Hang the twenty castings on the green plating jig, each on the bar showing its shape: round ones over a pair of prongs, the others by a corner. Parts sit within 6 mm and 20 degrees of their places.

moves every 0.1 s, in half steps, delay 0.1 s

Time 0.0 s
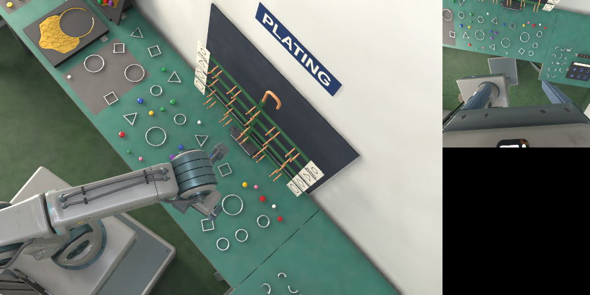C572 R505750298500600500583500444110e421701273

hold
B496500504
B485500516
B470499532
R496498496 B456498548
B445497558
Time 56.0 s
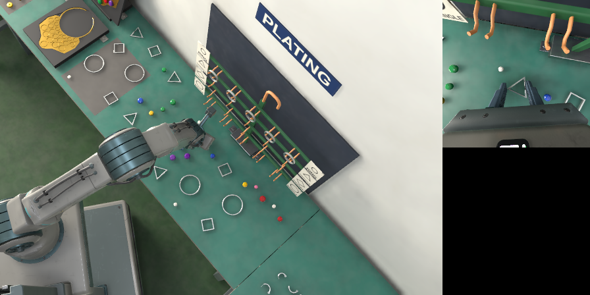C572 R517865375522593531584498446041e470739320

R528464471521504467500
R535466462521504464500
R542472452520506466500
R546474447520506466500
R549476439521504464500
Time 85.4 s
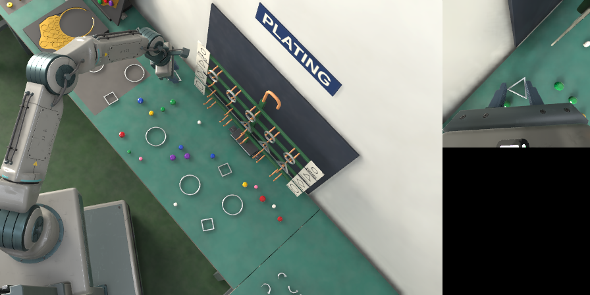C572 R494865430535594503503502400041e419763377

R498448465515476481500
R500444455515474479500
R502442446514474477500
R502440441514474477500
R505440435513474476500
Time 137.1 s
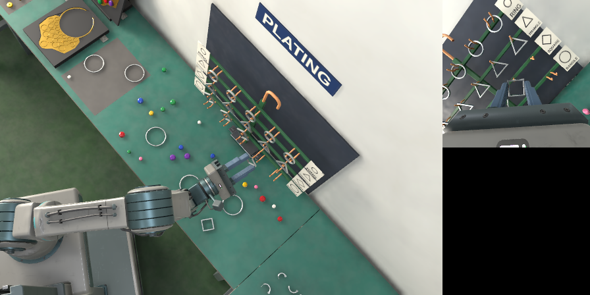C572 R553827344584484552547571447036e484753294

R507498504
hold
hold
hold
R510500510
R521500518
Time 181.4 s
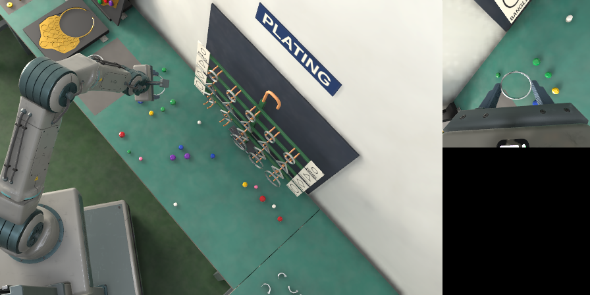C572 R483857412535584540509540409066e432732353

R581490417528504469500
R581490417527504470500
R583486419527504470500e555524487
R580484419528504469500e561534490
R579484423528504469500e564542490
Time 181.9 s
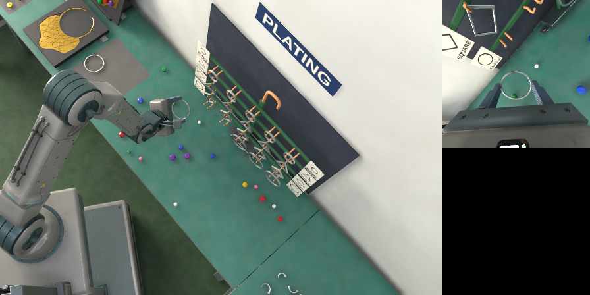C572 R504854390557560556519557420066e446736348

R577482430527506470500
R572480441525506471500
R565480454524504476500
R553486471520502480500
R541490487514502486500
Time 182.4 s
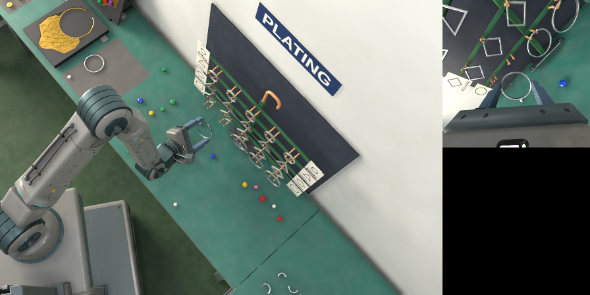C572 R522849374571531564531567433066e460748345

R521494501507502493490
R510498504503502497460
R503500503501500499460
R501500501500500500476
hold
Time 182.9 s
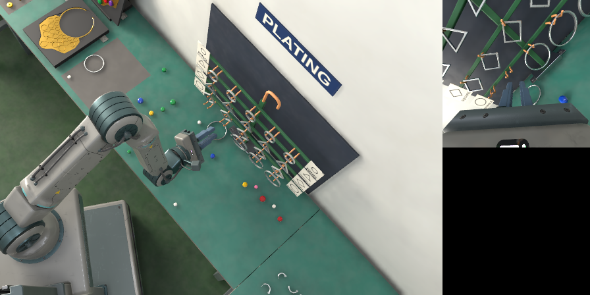C572 R526849373572524565534569436001e462750345

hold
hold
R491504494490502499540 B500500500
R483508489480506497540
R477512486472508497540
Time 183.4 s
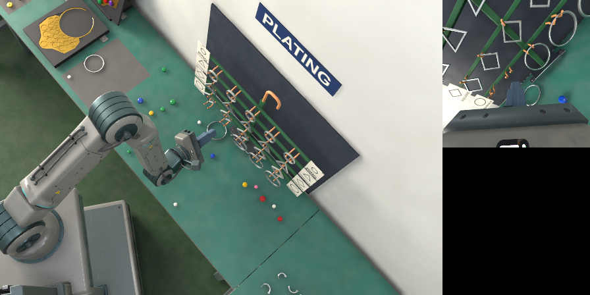C572 R525849373573527562534565432012e460748346

R476518485466508497540
R479522490463506497540
R479526499462506499515
R483528506459506502500
R486528511459504505500
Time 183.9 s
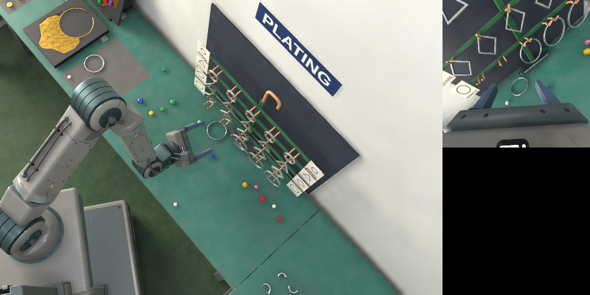C572 R520855371577543547530541414082e449745354

R486526517460502506500
R489524520460500506500
R490524521462498507500
R495522520466498509500
R500520514473498507500
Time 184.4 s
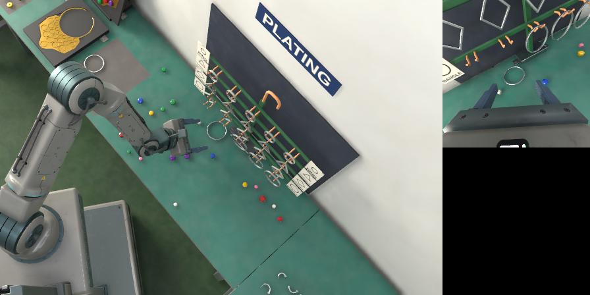C572 R517861376574561529529510405082e436746362

R504516513480500506500
R507510507490500504500
R507504504
hold
hold
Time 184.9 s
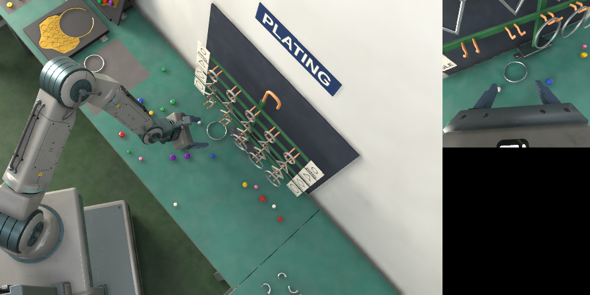C572 R518864378571567522529500404082e434747364

hold
hold
R520508508
R540516517
R548520519
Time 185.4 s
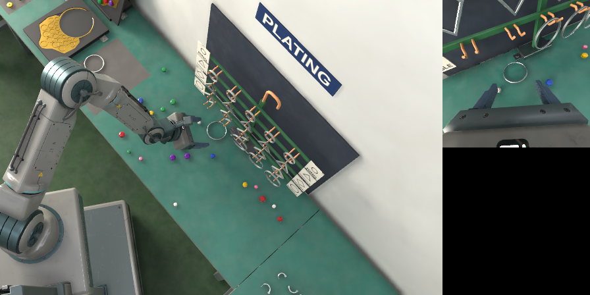C572 R520865379571567522529500404082e437750365

R544518515
R534512511
R526510508
R516504507
R510502504
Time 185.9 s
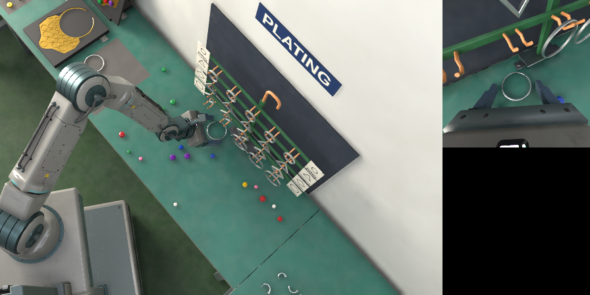C572 R530869382571567522529500404082e442755365

R507502501500500500500
R503502500
R501502499500500500460
R500502500500500500460
R500502500500500500460
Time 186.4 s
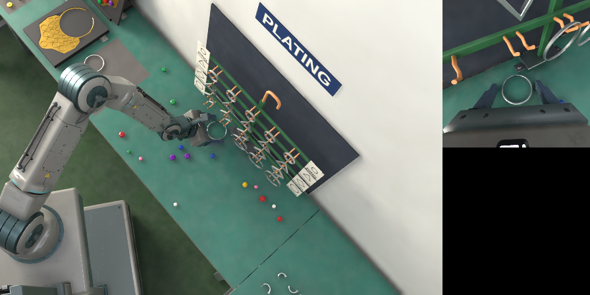C572 R531869382571567522529500404067e442755365

R500502500500500500490
R500502500500500500490
R500502500500500500490
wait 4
R487498496
R474494492
R463488489
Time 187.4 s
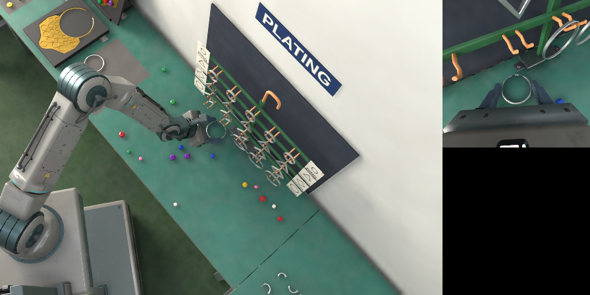C572 R528868382571567522529500404066e441754365

R459482488
R455482486
R450482488
R445490496
R442498508
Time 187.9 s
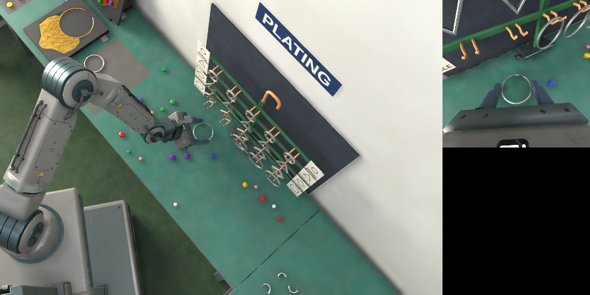C572 R516864379571567522529500404066e433748365

R441504515
R441504517
R441502517
R445504516
R465512510
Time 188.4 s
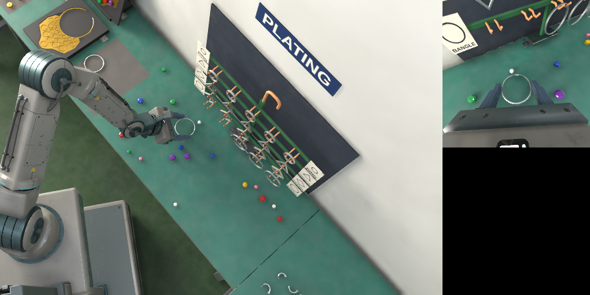C572 R501865383571567522529500404066e419747370

R486520503
R500518500
R501508501500500500516
R500502500
hold
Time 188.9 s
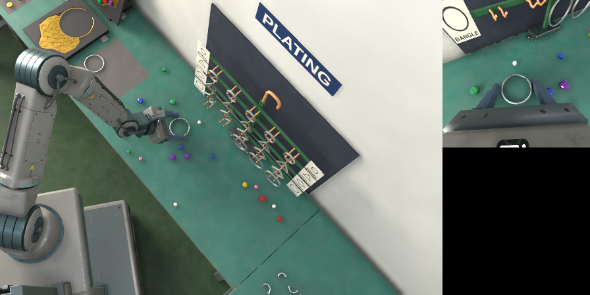C572 R499869384571567522529500404082e419750371

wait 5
R500500503
hold
hold
hold
R500486500
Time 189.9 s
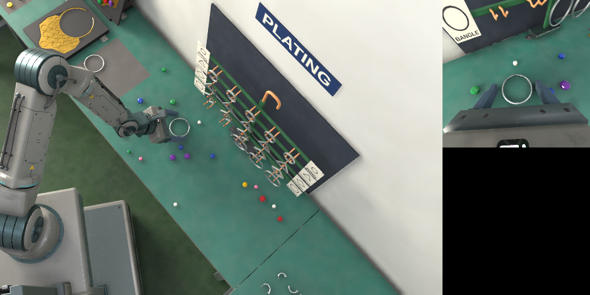C572 R499869384571567522529500404082e418750371

R500474500499500501500
R500470500499500510500
R500476500496500521500
R503482500496502530500
R500484500495502534500
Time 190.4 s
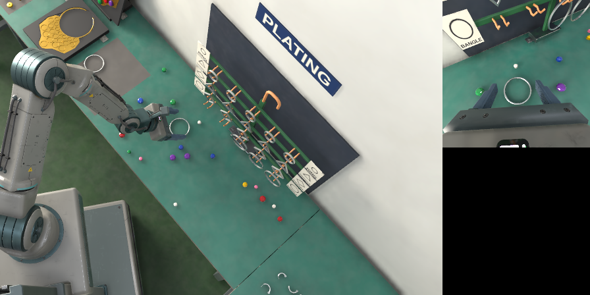C572 R499863384564574520529501404082e422740364

R501486499493502538500
R501488499492502540500
R501490499489504540500
R497492500489504540500
R494496500489504540500
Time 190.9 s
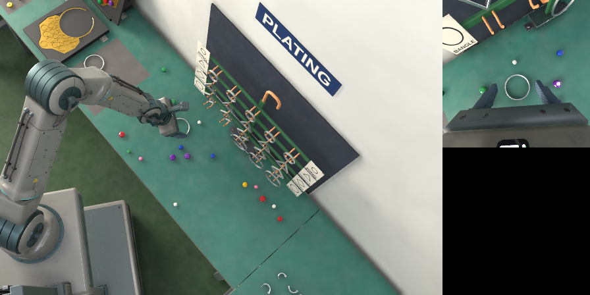C572 R499860384536592513525503403082e434733353

R497498497488504538500
R497502497488504535500
R496504499489502531500
R496508499490502524500
R497512500493502518500
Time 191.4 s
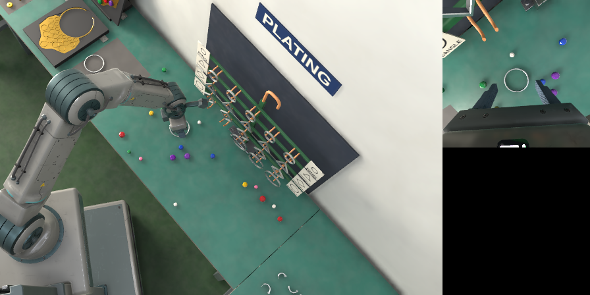C572 R498859383507600503522501402082e444737351

R497512500496502510500
R499510499
hold
R500502500
hold
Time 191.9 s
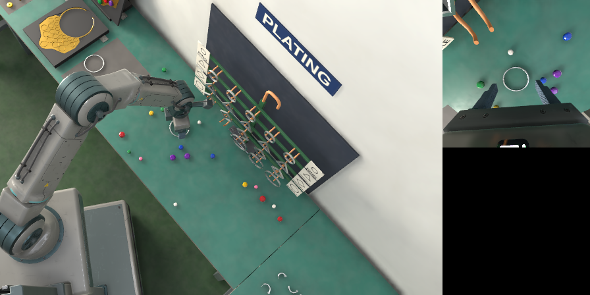C572 R498862383500600500521500402082e446740351

hold
R501514501
R501528501
R501538501
R500536500
R500524500
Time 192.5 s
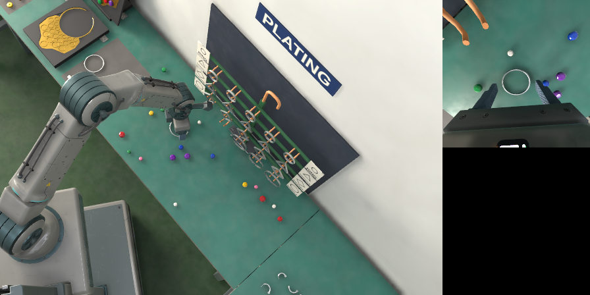C572 R498868384500600500521500402082e448744353

R500514500
hold
hold
R500500500499500501474
hold
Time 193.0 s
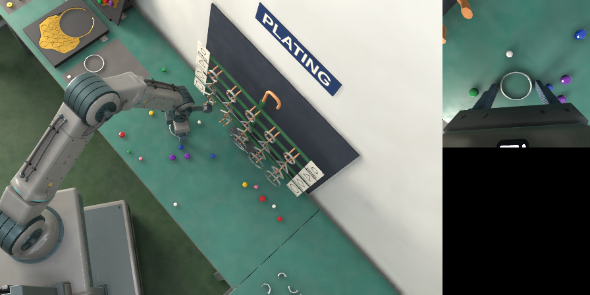C572 R498870384500600500521500402082e449745354

hold
hold
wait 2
R500486500
R500474500501500499500
R503470500510502490500
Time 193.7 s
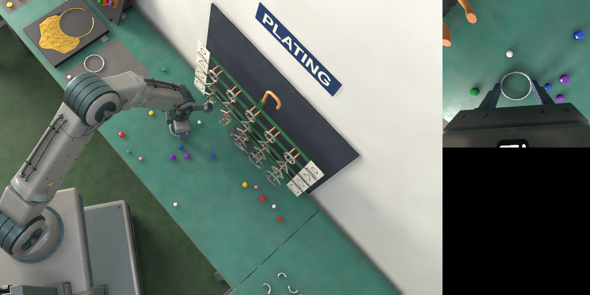C572 R498868384500600500521500402067e448744353

R507474499517504483500
R511478497522506477500
R514480497528506474500
R514480497529508473500
R516476496528508471500
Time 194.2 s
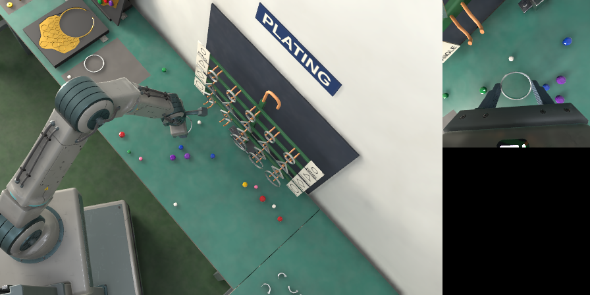C572 R501862383521596520517516403067e448734343

R518476496528508471500
R523478491528508471500
R530482487528510471500
R534484486529508473500
R537486483531506474500
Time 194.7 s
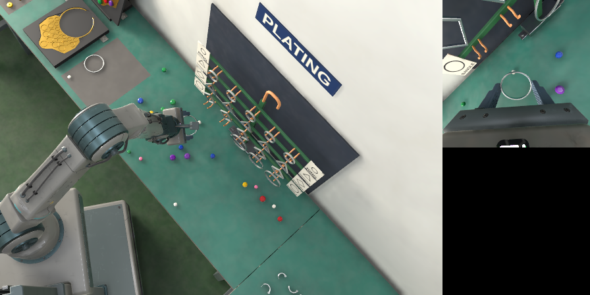C572 R508857381546580539516535408067e460731326

R538488478534504474500
R537486480534504474500
R535484478534504474500
R534482477532504476500
R534480480532504476500
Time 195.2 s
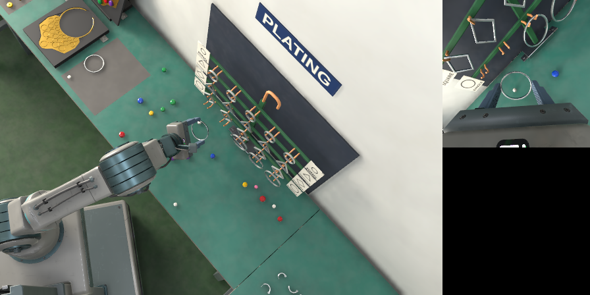C572 R517853375563554556523556420067e474741310

R535480487532504476500
R535480493529502476500
R530484498525502480500
R523488503520502486500
R516494507511500491500
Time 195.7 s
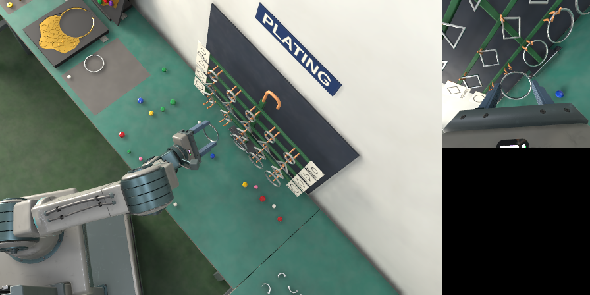C572 R525849373572526564533568435067e483752304

R509498506
R503500503
hold
hold
R511498511
R523496520
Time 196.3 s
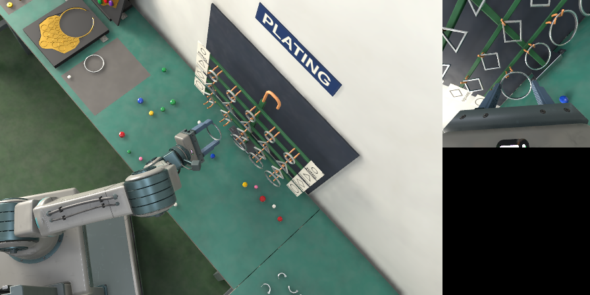C572 R527849374572524565534569436067e483753304

R527500524
R526506522
R519512518
R511518511
R504518504
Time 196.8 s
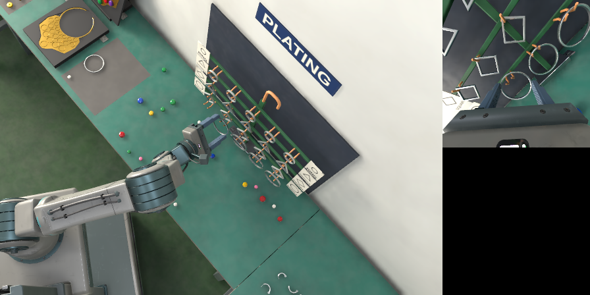C572 R533850379572524565534569436067e484756307

R501512501
R500506500
hold
hold
R500500500499500501514
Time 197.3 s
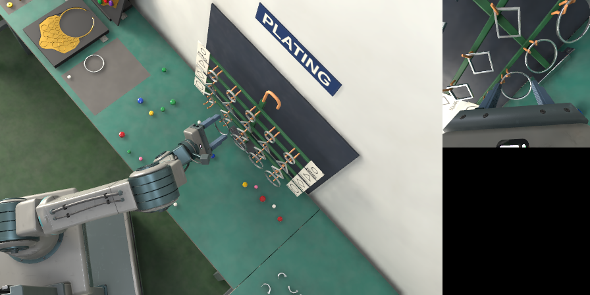C572 R533852380572524565535569436067e485758307

hold
R500500500500500500500
hold
hold
R500498500
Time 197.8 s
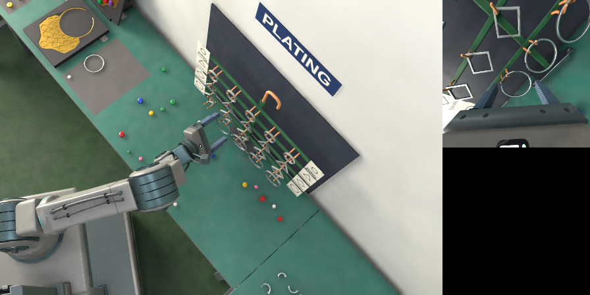C572 R533852380572525565534568436081e485758307

hold
hold
hold
R489496489
R473492482499498501500
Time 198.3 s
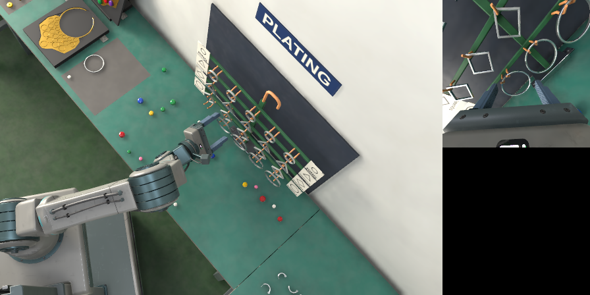C572 R533852379572524565534569436081e485757307

R448492488496492507500
R425496502493486516500
R407498523489480523500
R400500542486478528500
R402502560483478531500
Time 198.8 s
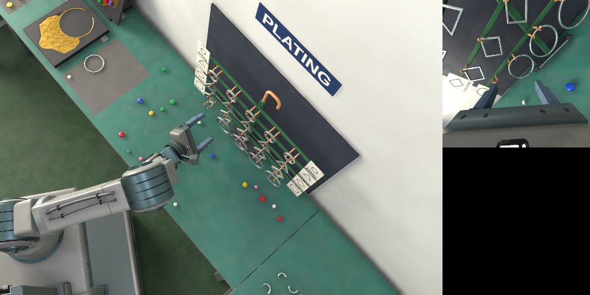C572 R515851380561537570533569435081e479747308

R407504574480480531500
R416506586479482530500
R422506591478484531500
R426508590475488531500
R424508588473490530500
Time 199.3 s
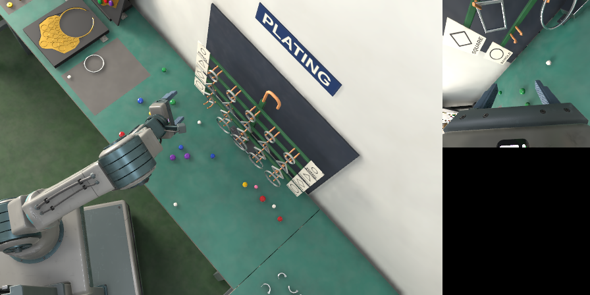C572 R493852401535563569525565428081e468737322

R420510584472492529500
R419510577471494527500
R413510571469496526500
R407510566469496526500
R400508559468498521500
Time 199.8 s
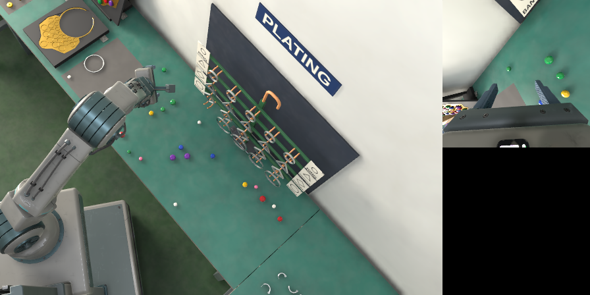C572 R472855422513585551514550414081e447734345

R397508550466500517500
R390508546466502514500
R389510539466504512500
R390510532468504507500
R394510528469504503500
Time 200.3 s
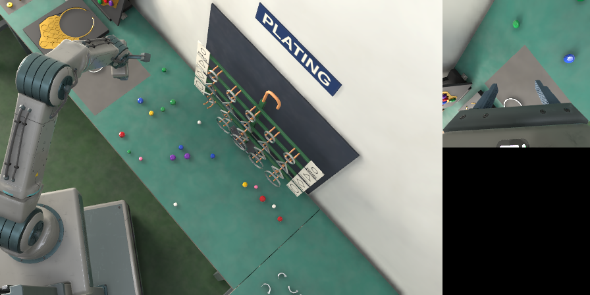C572 R444857435500597524507524403081e416739365

R405512522470504502500e430538537
R421514518475504500500e448538530
R445514510482502499500e461534526
R466514506487502499500
R484512502492502500500
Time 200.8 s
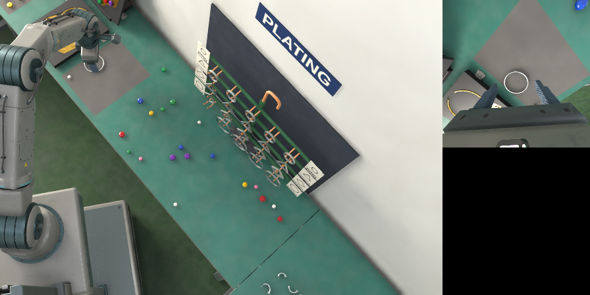C572 R424860440500600502504502400081e402748373

R497510500
hold
hold
hold
R500516500
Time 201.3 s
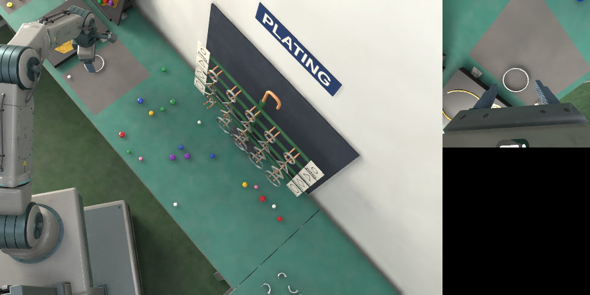C572 R423861440500600499503499400081e402750373

R500530500
R500538500501500499500
R500536500
R500524500
R500514500
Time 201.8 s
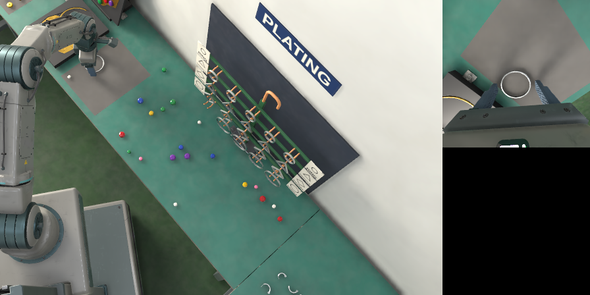C572 R423870440500600500503500400081e402754376

R500504500
hold
R499500501500500500475
hold
R500500500
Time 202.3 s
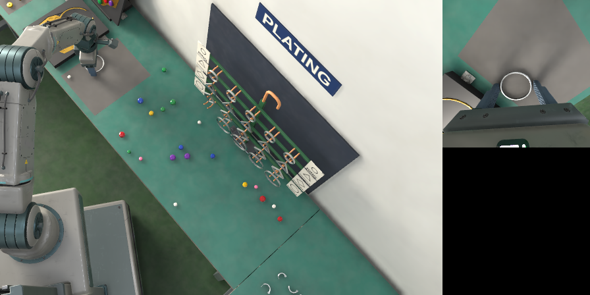C572 R423870440500600500503500400066e402755376

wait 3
R500486500
R504472499
R517462491507500496500
R534462480514500491500
R553464471518500487500
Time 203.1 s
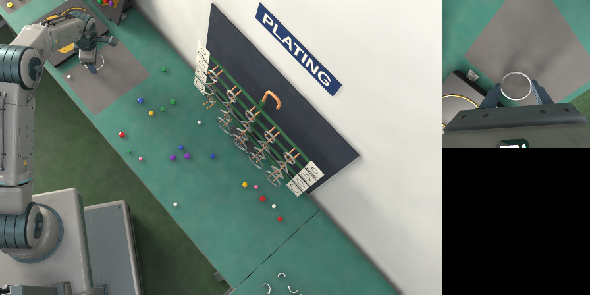C572 R425865439502600503503503400066e402748372

R569470464521500484500
R583478458524500481500
R593482451527500479500
R600488447528502477500
R603490444528502474500
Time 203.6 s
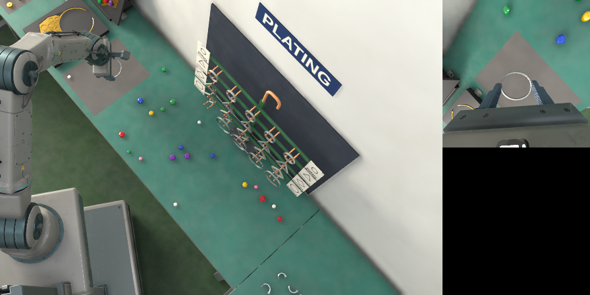C572 R445858428518595524505524403066e408735363

R603492441528502474500
R601490440528502471500
R603490438528502471500
R601488440528504471500
R600488438528504471500
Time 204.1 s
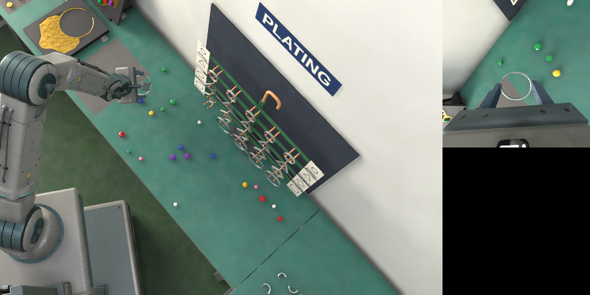C572 R472856412540579546512545411066e422731357

R597486438528504471500e554520497
R594484438528504469500
R591482441528506469500
R584482446527506470500
R577482450525506471500
